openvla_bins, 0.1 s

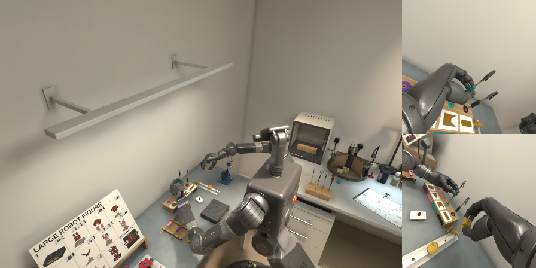R 37 239 1704, -37 83 41, -92 -29 -25, 22, tips 15 29 124, 24 66 126, 6 66 125, -10 41 59, -21 41 53. L -139 315 1647, 31 -40 86, 95 15 -27, 8, tips 16 -36 124, 24 -59 125, 7 -59 125, -10 -42 58, -22 -40 53. Base. Camera 1961, 0 -87 -48

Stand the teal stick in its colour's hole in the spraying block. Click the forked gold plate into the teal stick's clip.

128 128 128 128 128 128 19 128 128 128 128 128 128 128 128 128 128 128 128 128 128 128 128 130 129 128 128 128 0 128 128 128 128 128 128 128 128 128 128 128 128 128 128 128 128 128 128
